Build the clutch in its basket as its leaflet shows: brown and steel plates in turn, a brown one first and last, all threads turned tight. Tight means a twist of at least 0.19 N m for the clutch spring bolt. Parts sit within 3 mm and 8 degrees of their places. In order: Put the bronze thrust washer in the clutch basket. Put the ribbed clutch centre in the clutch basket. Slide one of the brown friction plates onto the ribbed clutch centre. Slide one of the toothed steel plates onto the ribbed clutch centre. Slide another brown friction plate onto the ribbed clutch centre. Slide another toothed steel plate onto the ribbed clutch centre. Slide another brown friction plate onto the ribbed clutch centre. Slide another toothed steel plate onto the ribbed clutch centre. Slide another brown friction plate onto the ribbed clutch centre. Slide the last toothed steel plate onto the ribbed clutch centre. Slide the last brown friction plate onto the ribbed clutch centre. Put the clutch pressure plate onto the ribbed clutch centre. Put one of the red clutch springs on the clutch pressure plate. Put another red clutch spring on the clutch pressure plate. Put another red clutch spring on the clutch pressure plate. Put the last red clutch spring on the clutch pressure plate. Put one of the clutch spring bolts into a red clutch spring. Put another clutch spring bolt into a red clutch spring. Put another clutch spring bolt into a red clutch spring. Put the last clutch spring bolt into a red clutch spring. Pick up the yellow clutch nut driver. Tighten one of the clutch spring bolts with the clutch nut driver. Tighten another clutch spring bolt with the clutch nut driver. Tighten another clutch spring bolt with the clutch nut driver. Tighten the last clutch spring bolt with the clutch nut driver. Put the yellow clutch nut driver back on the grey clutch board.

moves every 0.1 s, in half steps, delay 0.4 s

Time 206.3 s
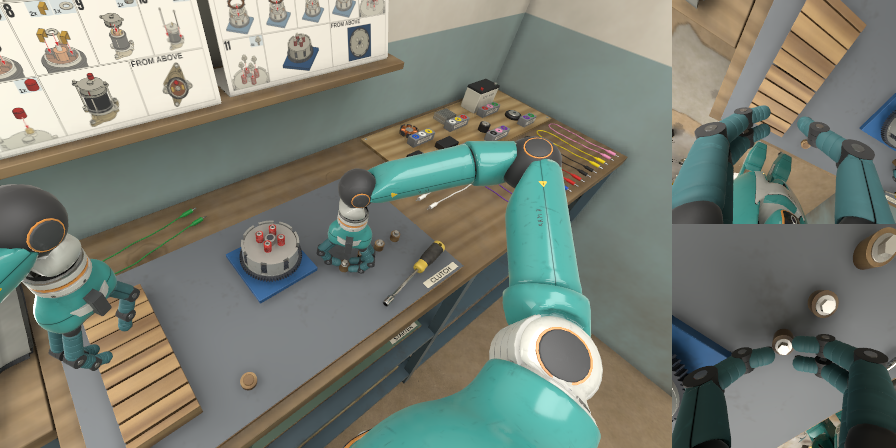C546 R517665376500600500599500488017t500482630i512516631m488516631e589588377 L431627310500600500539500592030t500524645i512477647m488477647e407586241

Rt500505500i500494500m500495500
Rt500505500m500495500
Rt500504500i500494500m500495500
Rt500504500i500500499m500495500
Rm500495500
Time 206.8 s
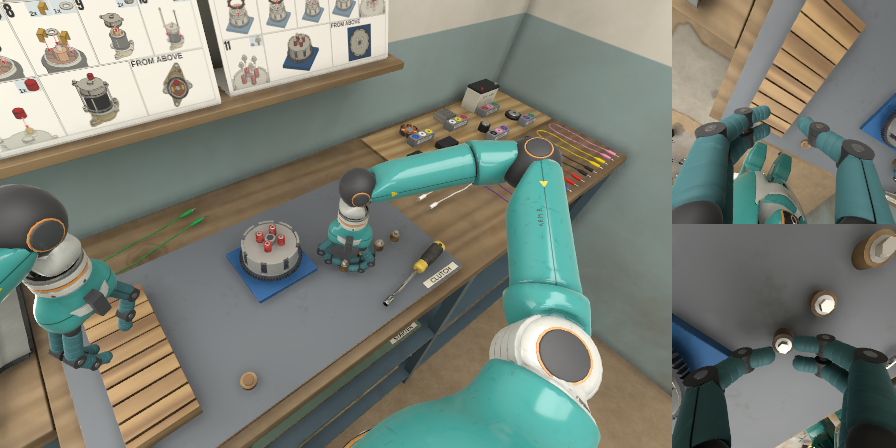C546 R517664376500600500599500488016t500483630i512516631m488516631e589588377 L431627310500600500539500592030t500524645i512477647m488477647e407586241

Rt500498499m500495499
Rt500501498i500497499m500499499
Rt500503497i500495498m500499498
Rt500505497i500494498m500499498
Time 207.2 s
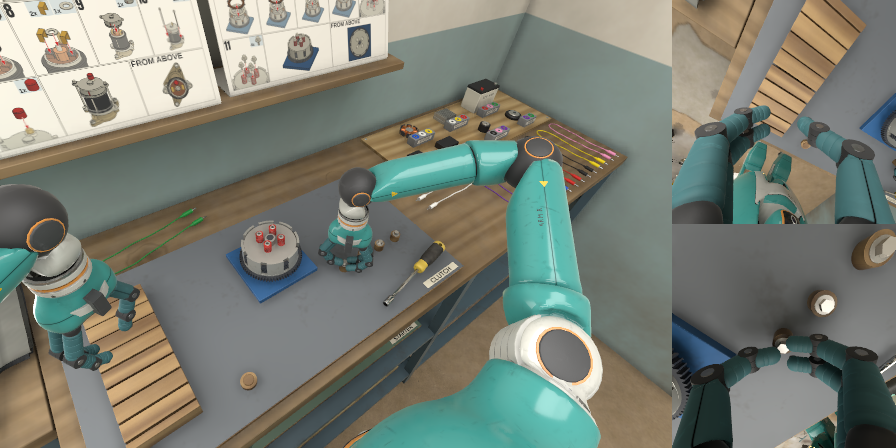C546 R517664376500600500599500488005t500488630i512510631m488510631e589588377 L431627310500600500539500592030t500524645i512477647m488477647e407586241

Rt500504498
hold
Rt500504498m500499500
R500496500i500494498
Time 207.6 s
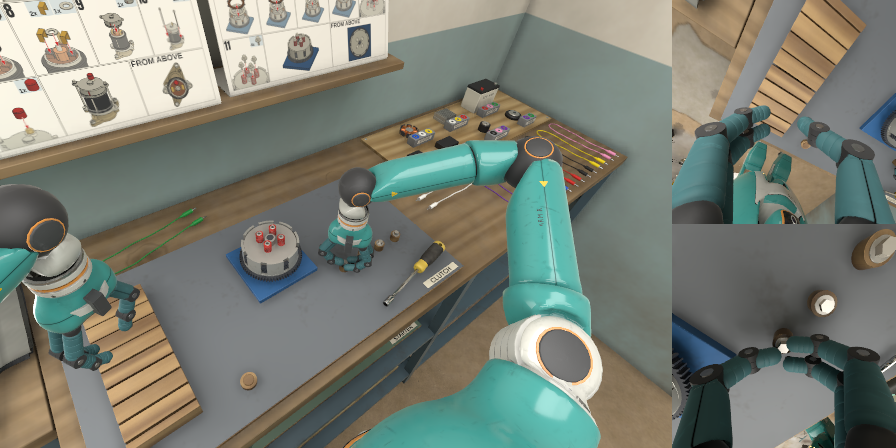C546 R517664376500600500599500488003t500489629i512511630m488506630e589588377 L431627310500600500539500592030t500524645i512477647m488477647e407586241

R500490500t500505497
R500476500i500493497m500499500
R496460500
R480446504t500505497m500499500
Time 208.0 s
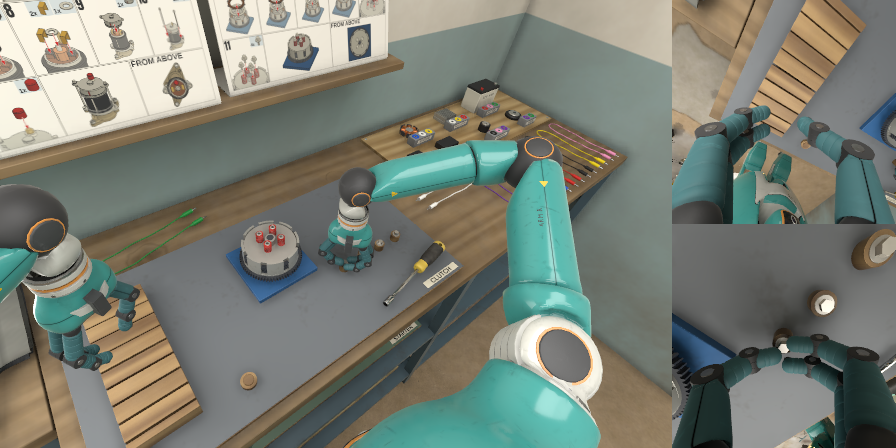C546 R517664376500600500599500488002t500489629i512511631m488505628e589588377 L431627310500600500539500592030t500524645i512477647m488477647e407586241

R462440507i500492496
R441432508
R430432508500498500500e434472496
R422434508t500506497m500499500e426470493
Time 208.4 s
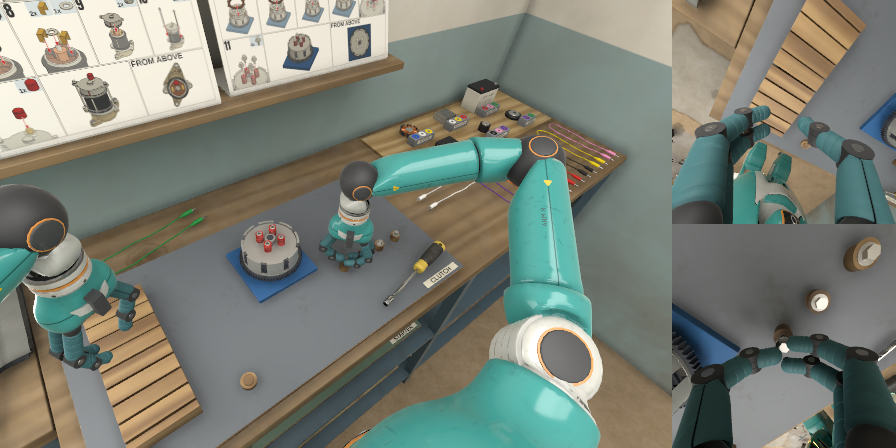C546 R516659376499600500599501488001t500489629i512511631m488504629e590586376 L431627310500600500539500592030t500524645i512477647m488477647e407586241

R420440512
R411452512i500491495
R406472512500498500500t500506497
R414488509
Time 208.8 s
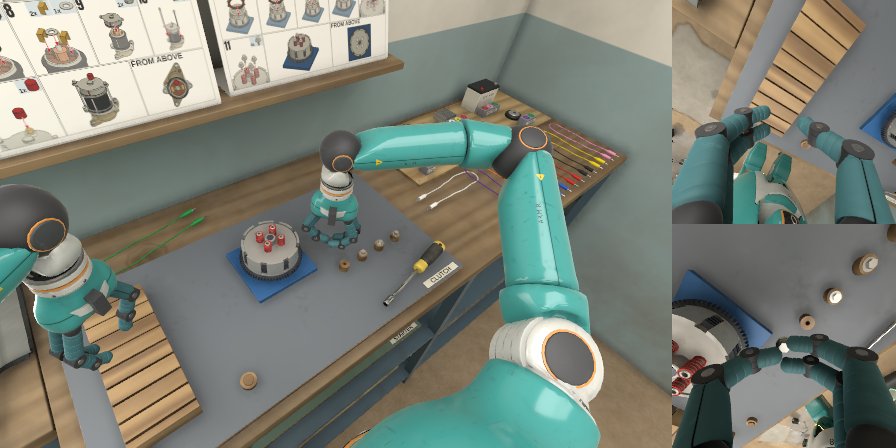C546 R505645377500600500599500488001t500489629i512511631m488504628e580582376 L431627310500600500539500592030t500524645i512477647m488477647e407586241

R430500510
R457506507502500501500
R483510503
R497508501
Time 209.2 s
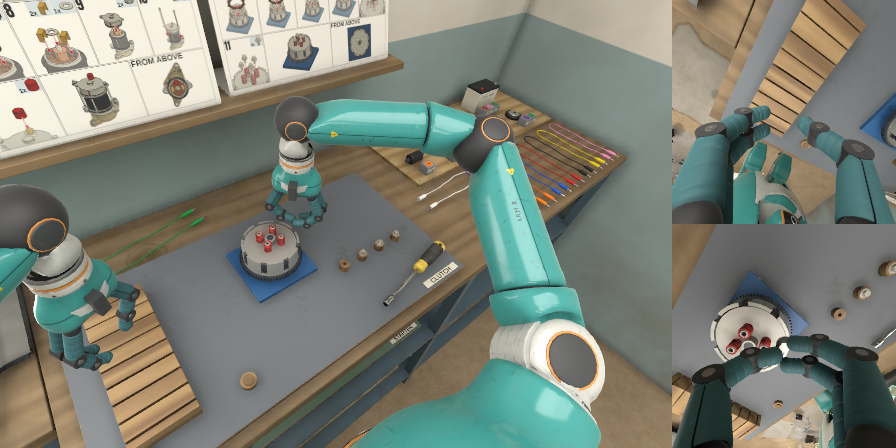C546 R486635379500600499599500489000t500490630i512511632m488503628e561579374 L431627310500600500539500592030t500524645i512477647m488477647e407586241

R500504500
hold
hold
hold
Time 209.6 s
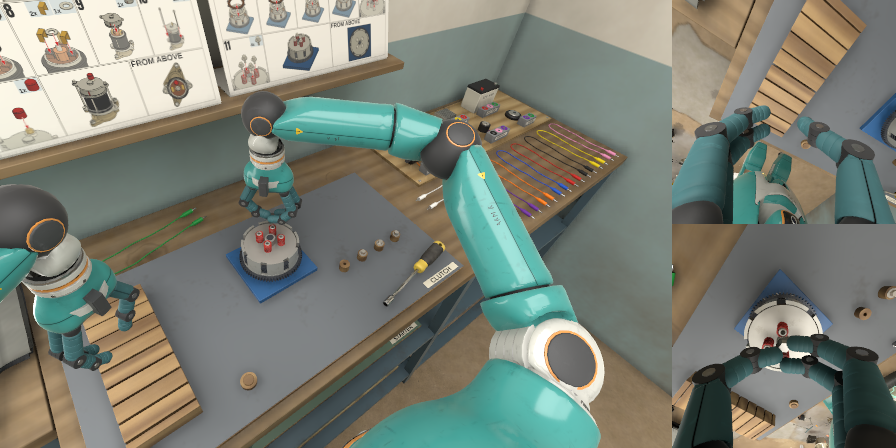C546 R476635381500600500599500490000t500490630i512511632m488503628e550580371 L431627310500600500539500592030t500524645i512477647m488477647e407586241

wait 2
R500502500
R499506502
R499510502
R499512502
R499510502
